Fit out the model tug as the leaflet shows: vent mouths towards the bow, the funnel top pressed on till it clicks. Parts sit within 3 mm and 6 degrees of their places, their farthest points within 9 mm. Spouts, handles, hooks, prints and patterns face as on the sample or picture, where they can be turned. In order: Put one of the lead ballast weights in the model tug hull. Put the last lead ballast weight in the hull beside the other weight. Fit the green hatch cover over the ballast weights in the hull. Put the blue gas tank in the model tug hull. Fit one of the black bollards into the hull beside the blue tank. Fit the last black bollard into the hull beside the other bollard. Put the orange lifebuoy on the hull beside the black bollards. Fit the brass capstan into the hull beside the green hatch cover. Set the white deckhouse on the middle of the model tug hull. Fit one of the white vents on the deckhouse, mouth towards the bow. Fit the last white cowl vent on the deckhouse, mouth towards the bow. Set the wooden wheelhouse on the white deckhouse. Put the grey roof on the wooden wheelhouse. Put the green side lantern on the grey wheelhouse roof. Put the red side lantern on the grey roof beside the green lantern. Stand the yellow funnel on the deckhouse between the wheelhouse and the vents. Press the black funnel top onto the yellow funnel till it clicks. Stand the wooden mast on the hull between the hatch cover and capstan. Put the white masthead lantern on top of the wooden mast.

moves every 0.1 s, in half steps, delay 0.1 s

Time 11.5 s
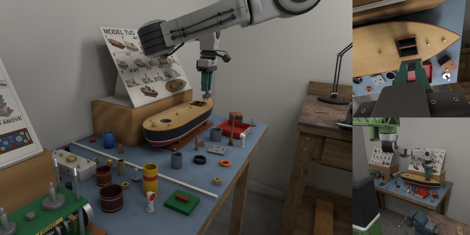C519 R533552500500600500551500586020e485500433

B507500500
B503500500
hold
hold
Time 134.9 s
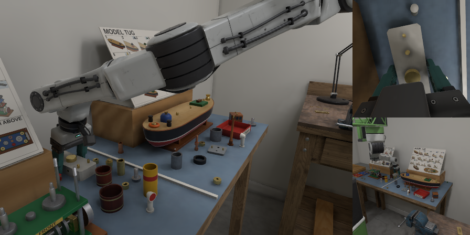C519 R424591402478597513550500587064e503507352

hold
R501498498500500500493
hold
R500498500500500500493
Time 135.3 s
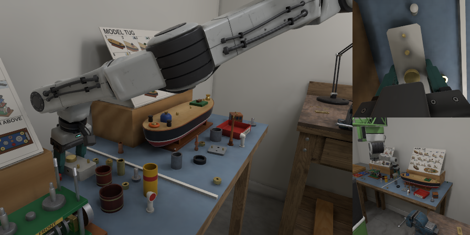C519 R425591402478597513550500587058e503507352

hold
hold
R500490500e497488497
R502476501
R504454499
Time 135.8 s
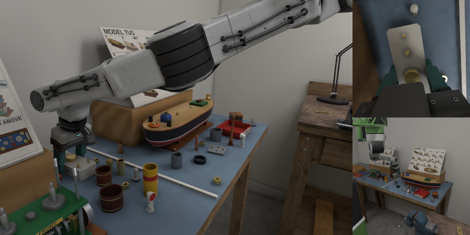C519 R425589403478597513550500587058e503505351

R511438499500504500500
R525420502500510500500
R545414504500516500500e512452445
R570424506500524500500e521456437
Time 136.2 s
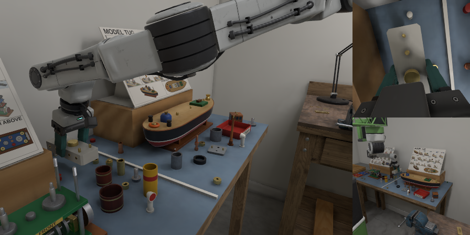C519 R430574403478597514555500583058e504497343

R589440506501532498500e527466439
R601458508501536498500e535478440
R606470510501536498500e537486445
R608476513500538500500e535488453
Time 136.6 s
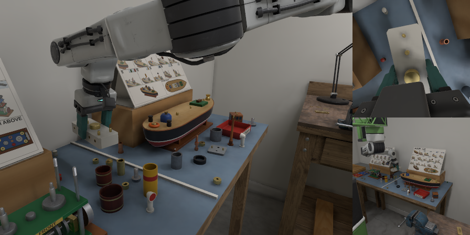C519 R450564405482597519573500568058e511491330

R605476514500538500500e530486461
R601476519501538498500e525488468
R597476524501538498500e518488478
R592478533499538497500e506486489
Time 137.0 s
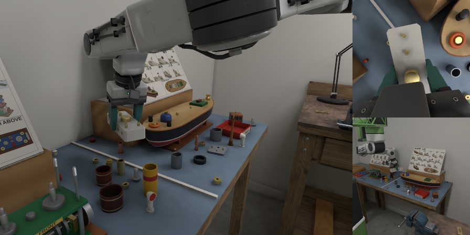C519 R471559408488597523589500546058e516489323

R588478540500538500500e498488499
R582476546500538500500e489488509
R578476551501538498500e481492519
R571476559501538498500e468488532
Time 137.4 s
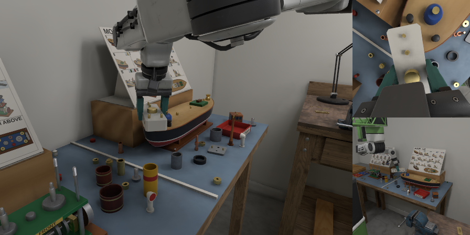C519 R488554417495597525598500520058e514486324

R566476566500538500500
R562476573500538500500
R558474578500538500500
R552476585501536498500
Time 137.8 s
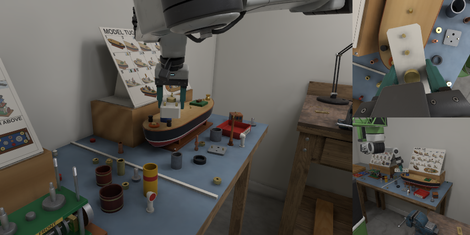C519 R501549432502597525600500492058e505484336

R548476590500536500500e446492592
R547478594500538500500e449492603
R547484594502538501500e456494606
R546502591503536499500e467510605
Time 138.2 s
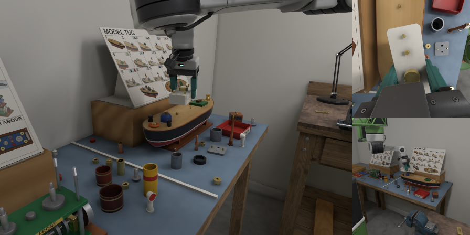C519 R511545452509597524594500465058e494483356

R542524582500532500500e476520597
R529544558500522500500e489528572
R516554533500512500500e498532539
R506544513502506501500e503528516
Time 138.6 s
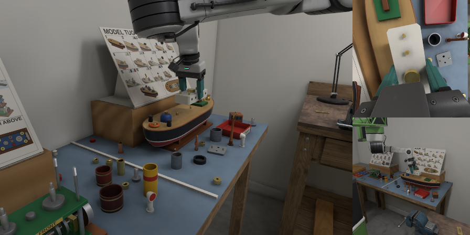C519 R518553465513597522586500450058e491488372

R503530503e503516503
R502512501
hold
hold
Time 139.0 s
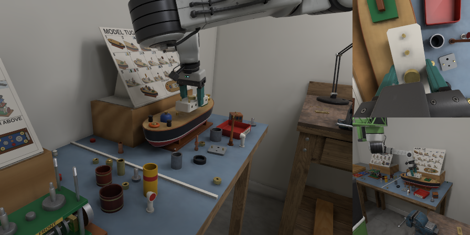C519 R518558465513597522586500448058e492491373

hold
R494498504
R487500513
R477504526
R470506534501500498500
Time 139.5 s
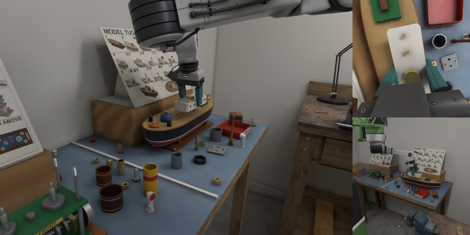C519 R515558468513597522586500448058e491491375

R472510533
R481514525
R489516513
R496516505
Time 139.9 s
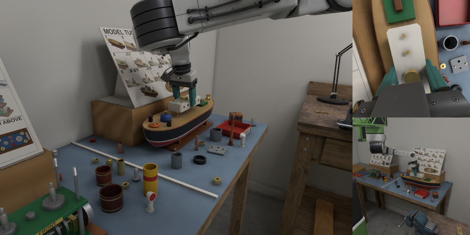C519 R511561473514597522586499449058e491493379

R500516500
R501514498
hold
hold
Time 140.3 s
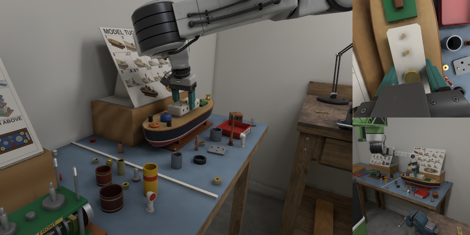C519 R511564474514596522586500449058e492495379

hold
R500506500
R500510500
R501512498
R499512497
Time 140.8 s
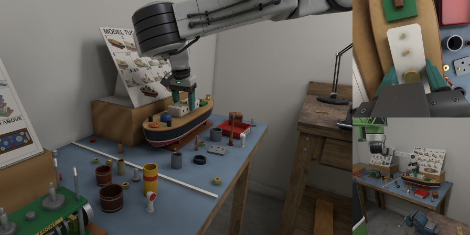C519 R511565474514597522586500449058e492496380

hold
R499506497500498500512
hold
hold
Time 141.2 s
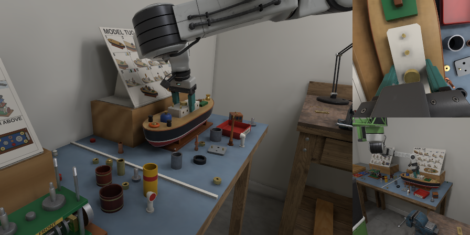C519 R511566474513597522586500449058e492496380

hold
hold
hold
hold
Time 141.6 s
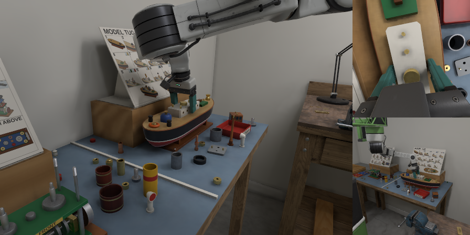C519 R511566473513597522586500449070e492497379

hold
R501488503
R502476501e494480504
R502452501
R505434497498502499493
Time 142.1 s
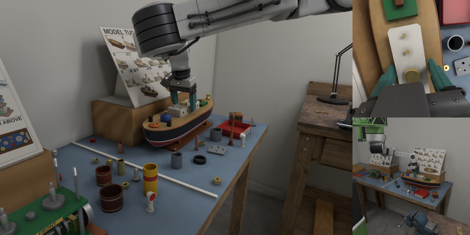C519 R511563473513597522586500449070e491493379

R532432485492504504500
R564440471484508509493e487442525
R589458460479510514500e487440540
R599476455476510515493e492448563
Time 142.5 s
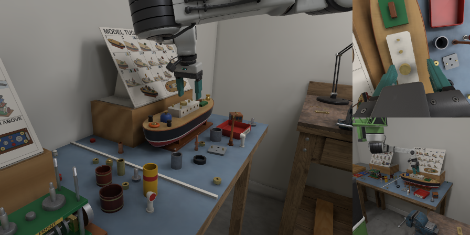C519 R520550469509598515584500446063e489482384

R602488454476510515500
R602490454476512515493
R602494452475512517500
R602502454475512517493e521490621
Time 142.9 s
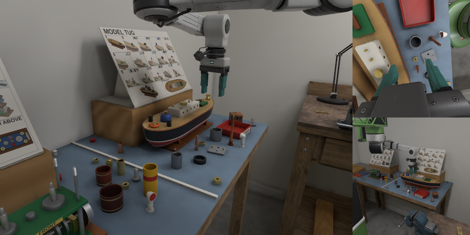C519 R541547460498600498580500439056e489476402

R594524458478510516500e532506625
R584548463482508515493e540536614
R564576471486506510500e541558587
R545592479489504507500
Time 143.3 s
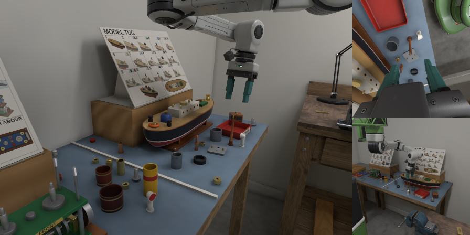C519 R560554451486598484575500434054e497482425

R525592489494502504493
R512578496
R503554497500502500493
R503534499
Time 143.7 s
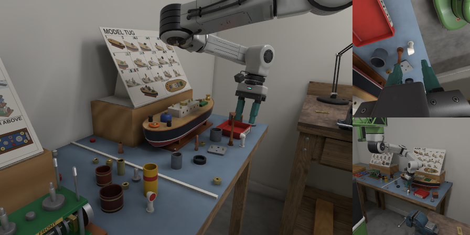C519 R564572449483596480574500433039e501493429

R502516501500500500494
hold
hold
hold
